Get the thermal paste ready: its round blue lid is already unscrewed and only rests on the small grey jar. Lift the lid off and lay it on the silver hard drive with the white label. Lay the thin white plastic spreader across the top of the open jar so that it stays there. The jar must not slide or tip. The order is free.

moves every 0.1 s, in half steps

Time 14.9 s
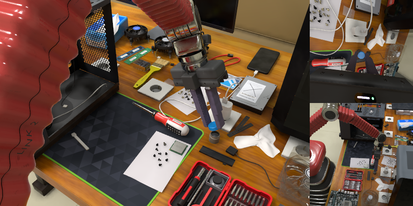C541 R540639387533592478571460441028

R506454510517524501500
R508450514517530501500
R512450516518534503500
R516456518518534503500
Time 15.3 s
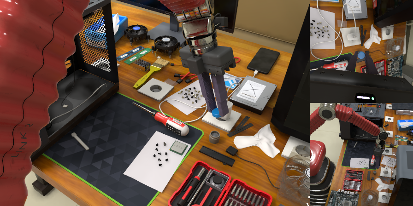C541 R542630390527595483556470423028

R520462521520532502500
R522466524518532503500
R524470527518534503500
R526476531517534504500
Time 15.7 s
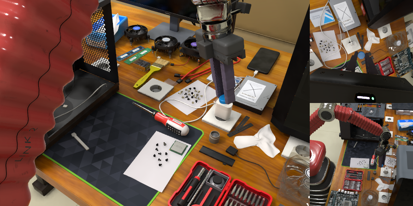C541 R547623395522597490536482408028

R530482533517534504500
R534488536518534506500
R536492539518534506500
R539496540516534507500
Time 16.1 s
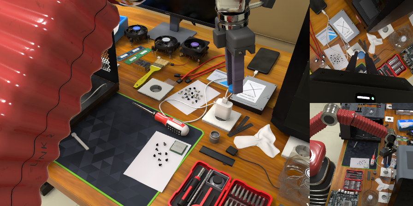C541 R553621402517598496515493401028

R541498540514534508500
R542498542513534506500
R541500543513534506500
R539502544514534508500
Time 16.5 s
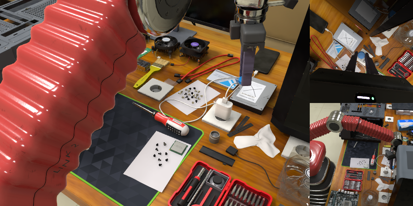C541 R563621412511599502487503401028

R543508546515534509500
R546520547514532508500
R540548546510524505500
R531570539507514503500
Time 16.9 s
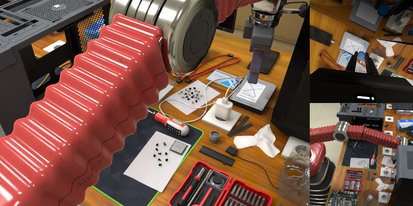C541 R571629422506600508467509406028

R520576525
R510566513
R503552505
R500538500
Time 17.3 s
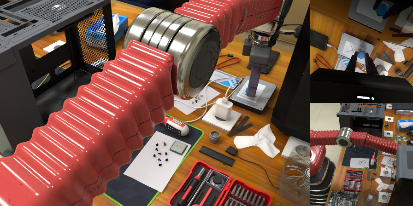C541 R573641424506599509466510406028

R500520500
hold
hold
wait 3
R499496498
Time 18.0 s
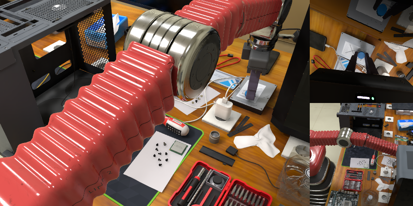C541 R573644424506599509466511406028

hold
R499496498
hold
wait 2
R500500500
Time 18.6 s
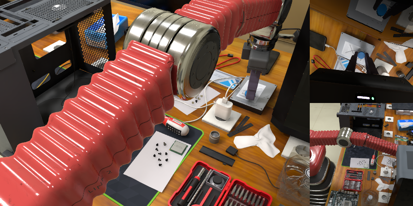C541 R573644424506599509466511406028

R500502500
R499504498
R499502498
R500502500
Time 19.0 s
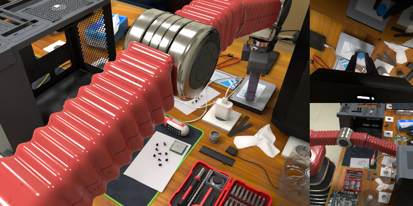C541 R573645424506599509466510406028

R500502500
R497504499
R499498498
hold
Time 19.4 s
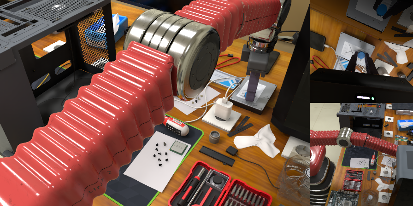C541 R573645424506599509466511406028

hold
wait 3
R500498500500500500510
hold
hold
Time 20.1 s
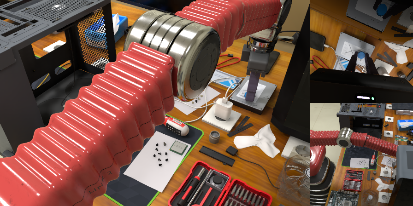C541 R573645424506599509466510406030

hold
hold
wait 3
R499486498
R499470498
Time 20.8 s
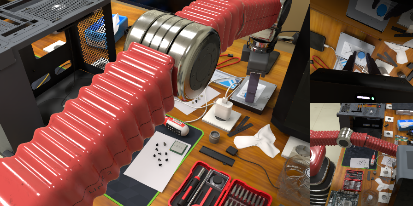C541 R573645424506599509466510406038

R498446497
R492428491
R482412478498496501500
R469408470498490501500
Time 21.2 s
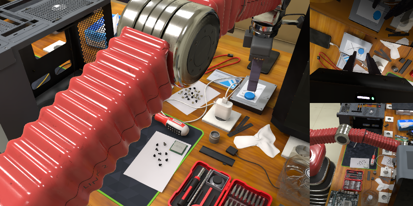C541 R572631422506599509467510406038

R457430461497478499500
R448458457497468499500
R443482458497462499500
R445490461497460499497
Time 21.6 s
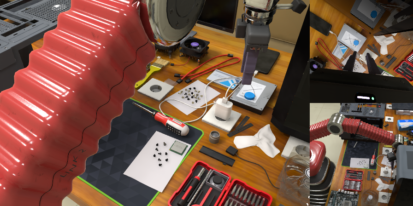C541 R562622414505599509487510401038

R446496463497460499500
R447498464497462499500
R447498464497462499500
R447498464497462499500
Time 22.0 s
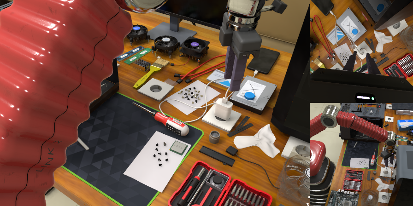C541 R551622407504600509516508402035

R449498463497462499500
R446498463497462499500
R447500464497462499500
R447500467499462498500
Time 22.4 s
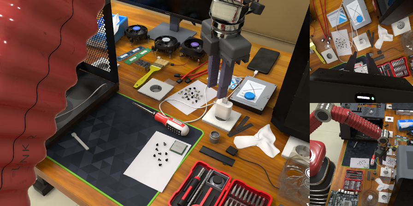C541 R540622399503600508542507410035

R447500467500462500500
R446500470498462501497
R445502473497462499500
R444502474497462499500
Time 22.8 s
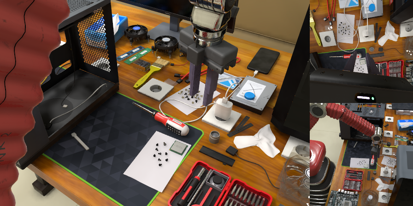C541 R529623393501600508566506425035

R444502474499462498500
R445504475500462500500
R443504477500462500500
R445504480500462500500
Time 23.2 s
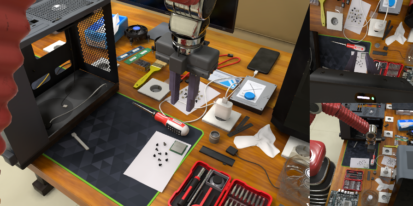C541 R517624388500600509584505446032

R442506482500462500500
R441508485500462500497
R441508485500462500500
R442508486500460500500
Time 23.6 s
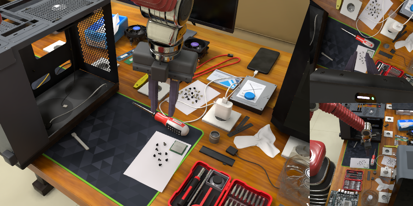C541 R505626385498600508596504471032

R440508488500460500500
R439508489502462499500
R440510490502462499500
R441510492500462500500
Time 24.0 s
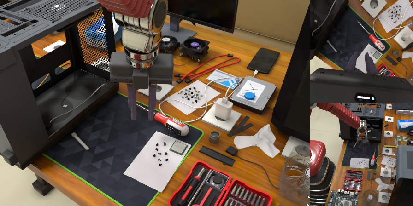C541 R492629383497600508600503499029

R440510495500462500500
R437510494502462499500
R437512494502462499497
R437512494502462499500
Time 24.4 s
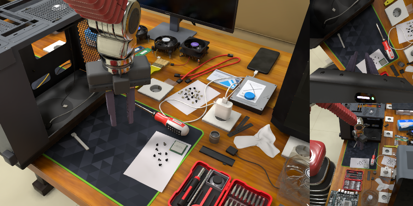C541 R479631382496600508596502527029

R436514495503462501500
R434518496503462501500
R432526500503462501500
R428532502502462499500
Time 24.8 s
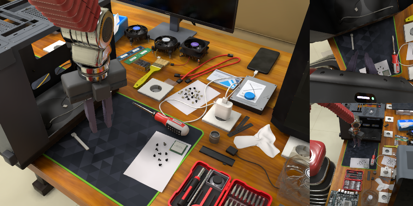C541 R466636381494599508585500553026

R432540507502470499500
R439542512501478502500
R458536512501488502500
R476522510
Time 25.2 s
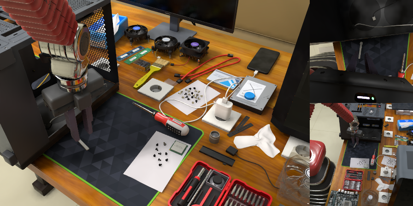C541 R453644383494599508575500566026

R490510504
hold
R500498500
R500498500500498500500
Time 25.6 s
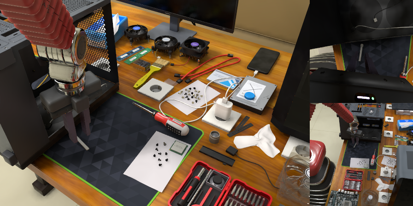C541 R452646384493599508575500566026

hold
R500498500500500500500
hold
R497500499
R497506499500500500497
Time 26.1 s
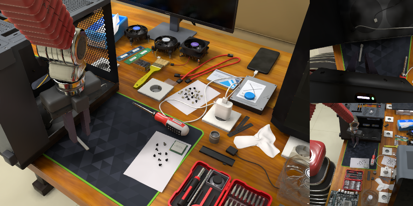C541 R452646384493599508574500567026

R497508499
R497508499
R497508499500498500500
R497508499
